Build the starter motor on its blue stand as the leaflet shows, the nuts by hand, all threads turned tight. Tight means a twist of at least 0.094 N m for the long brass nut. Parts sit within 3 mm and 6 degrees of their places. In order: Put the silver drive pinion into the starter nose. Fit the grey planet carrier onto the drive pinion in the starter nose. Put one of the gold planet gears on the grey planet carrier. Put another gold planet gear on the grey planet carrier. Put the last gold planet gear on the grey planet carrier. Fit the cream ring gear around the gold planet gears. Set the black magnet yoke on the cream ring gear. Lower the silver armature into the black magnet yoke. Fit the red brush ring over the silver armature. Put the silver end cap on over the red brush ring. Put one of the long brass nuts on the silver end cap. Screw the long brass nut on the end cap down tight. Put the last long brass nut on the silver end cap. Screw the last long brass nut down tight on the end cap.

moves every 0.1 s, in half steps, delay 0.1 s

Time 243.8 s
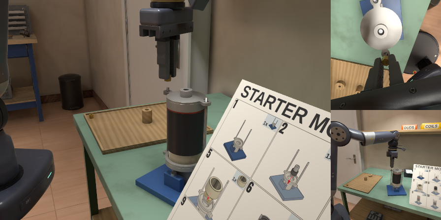C521 R503542398500600500442500418012e420485413

hold
hold
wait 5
R498500500
R498504502
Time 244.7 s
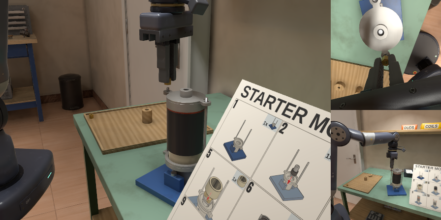C521 R503543398500600500442500418012e420485413

R498508502
R498508500
R498510500
R498510500
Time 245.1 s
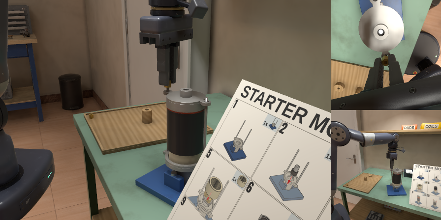C521 R503545399500600500442500418012e420485414

hold
R498498500
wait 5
R498498500500546500500
R498498500500594500500
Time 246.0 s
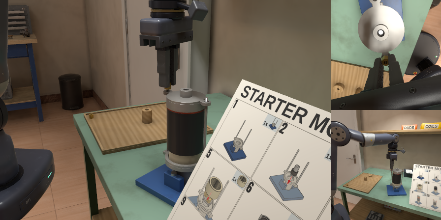C521 R503545399500600500439500421012e420485414

R498498500500612500500
R498500500500614500500
R498500500500616500500
R498500500500614500500
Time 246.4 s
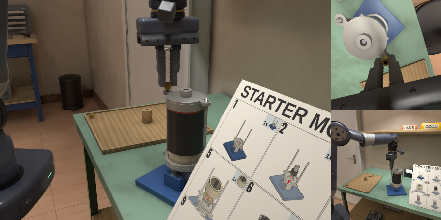C521 R503545399500600500400500492012e420485414

R498500500500614500500
R498500498500614500500
R498500498500614500500
R498500498500614500500
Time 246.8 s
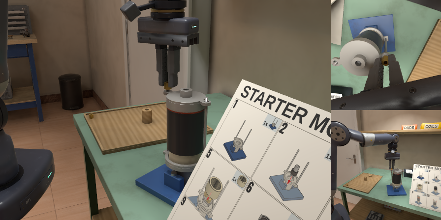C521 R503545399501600500422501562012e420485414

R498500498500614500500
R498500498502614500500
R498500498502616500500
R498500498500614500500
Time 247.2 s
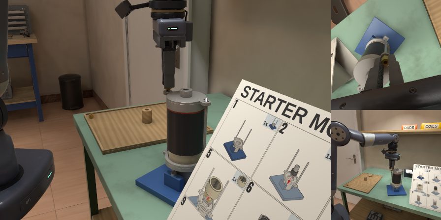C521 R503545398501600500496500600012e420485414

R496500498500612502500
R496500498500614500500
R496500500500616500500
R496500500502614500500
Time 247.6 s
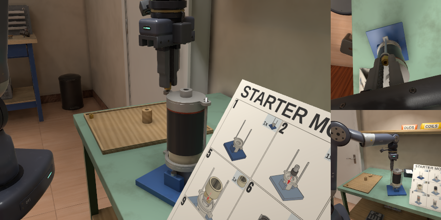C521 R503545398501600500573500568012e420485414

R496500500502614500500
R496500500500614502500
R496500500500614502500
R496500500502614500500
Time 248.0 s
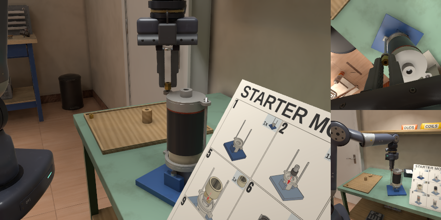C521 R503546398500600500599499490012e420485414

R496500500500614500500
R498500500500612500500
R498500500500616500500
R498500500500608500500
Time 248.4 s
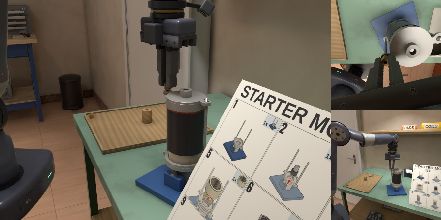C521 R503546398501600500558499418012e420485414

R498500500500566500500
R498500500500524500500
hold
hold
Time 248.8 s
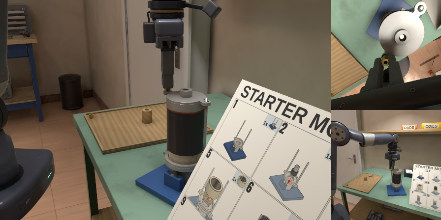C521 R503546398501600500510499400012e420485414

R498500500500500500510
R498500500500500500509
hold
hold
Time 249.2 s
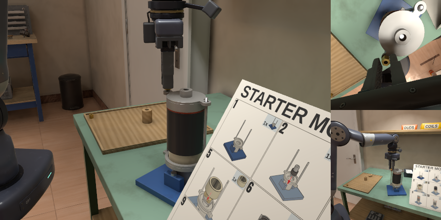C521 R503546398500600500510499400021e420485414

R498498498500492500500
R498498498500452500500
R498498500500408500500
R498498500500386500500
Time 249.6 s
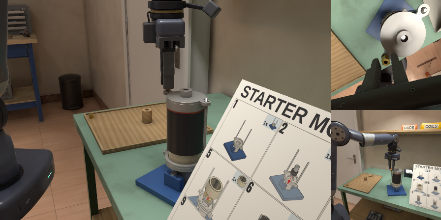C521 R503546398500600500534499406021e420485414

R498500500500384500500
R500500498500384500500
R500498498500384500500
R498498500500384500500
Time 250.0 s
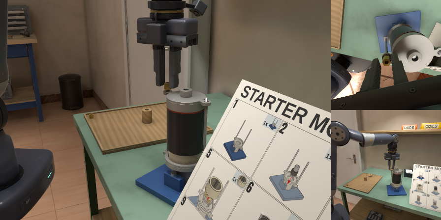C521 R503546398500600499594499465021e420485414

R498500500502382500500
R498500500500384500500
R500500498500386500500
R498498500500384500500
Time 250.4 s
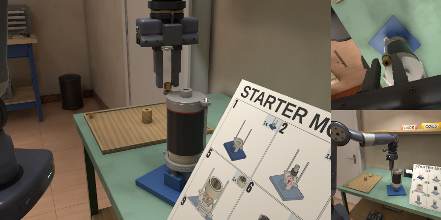C521 R503546398500600500592500539021e420485414

R498498498500384500500
R498498500500382500500
R500500500500384500500
R500500500500384500500
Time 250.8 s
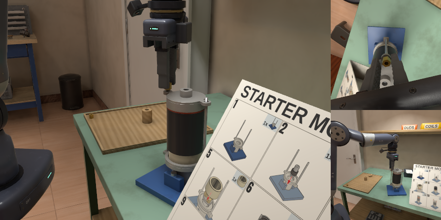C521 R503546398500600500518500598021e420485414

R498498498500384500500
R498498498500384500500
R498500500500384498500
R498500500500384498500
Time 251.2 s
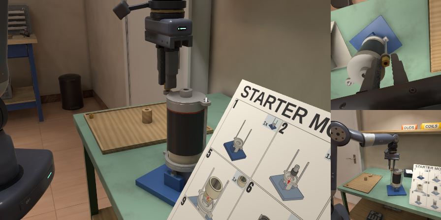C521 R503546398500600500445500583021e420485414

R498498500500384500500
R500498498500386500500
R500500498500384500500
R498500498500384500500
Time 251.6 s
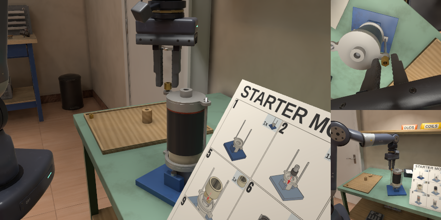C521 R503546398500600500400500501021e420485413

R498500500500392500500
R498498500500434498500
R498498500500476498479
R498498500500496500500
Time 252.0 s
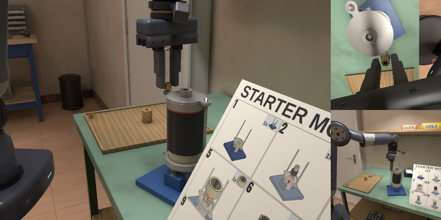C521 R503546398501600500418501442021e420485414

hold
hold
R498500498500508500500
R498500498500548500500
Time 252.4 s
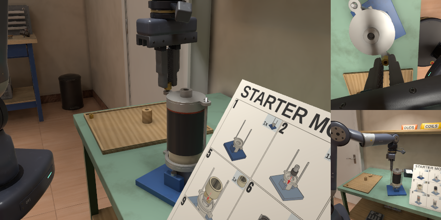C521 R503546399500600500419500442012e420485414

R498500498500592500500
R498500498500612500500
R498500498500616500500
R496500498500616500500
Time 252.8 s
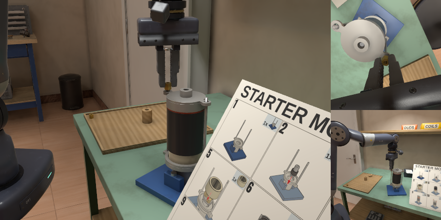C521 R503546399501600500400501505012e420485414

R496500498500616502500
R496500498500616502500
R496500498500616502500
R496500498500618500500
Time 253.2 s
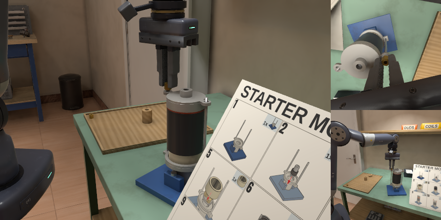C521 R503546399501600500431501572012e420485414

R496500498500616500500
R494500499502616502500
R494500499502616502500
R494500501500616502500
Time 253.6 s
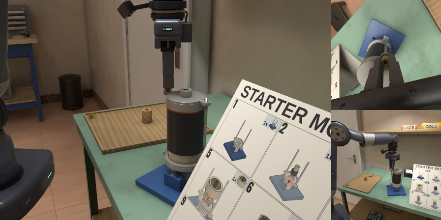C521 R503546398501600500522500598012e420485413

R494500501500616500500
R496500500502616500500
R496500500502616502500
R496500500502616502500
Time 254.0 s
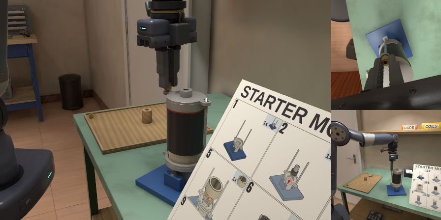C521 R503546398501600500589499546012e420485413

R496500500500616500500
R496500500500616500500
R496500500500616500500
R496500500500616500500
